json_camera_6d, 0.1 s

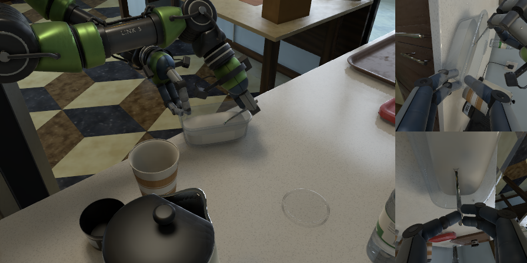R 119 -57 811, 45 53 72, -37 -63 68, 0, tips 0 -8 129, 12 8 131, -12 8 130. L -32 -55 829, 48 85 -20, 29 -38 -88, 6, tips 0 14 145, 12 -13 146, -12 -5 144. Camera 534, -2 -78 -63
{"right": {"position": [0.119, -0.057, 0.811], "rotation": [-0.816, 0.572, 0.087, -0.368, -0.629, 0.685], "gripper": 0.000, "thumb": [0.000, -0.008, 0.129], "index": [0.012, 0.008, 0.131], "middle": [-0.012, 0.008, 0.130]}, "left": {"position": [-0.032, -0.055, 0.829], "rotation": [0.828, -0.362, 0.429, 0.292, -0.375, -0.880], "gripper": 0.006, "thumb": [0.000, 0.014, 0.145], "index": [0.012, -0.013, 0.146], "middle": [-0.012, -0.005, 0.144]}}

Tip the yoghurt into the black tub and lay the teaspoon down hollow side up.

{"right": {"position": [0.115, -0.055, 0.812], "rotation": [-0.830, 0.550, 0.087, -0.351, -0.639, 0.685], "gripper": 0.000, "thumb": [0.000, -0.004, 0.126], "index": [0.012, 0.004, 0.129], "middle": [-0.012, 0.005, 0.129]}, "left": {"position": [-0.032, -0.054, 0.829], "rotation": [0.828, -0.362, 0.427, 0.290, -0.375, -0.880], "gripper": 0.000, "thumb": [0.000, 0.009, 0.143], "index": [0.012, -0.010, 0.145], "middle": [-0.012, -0.005, 0.144]}}
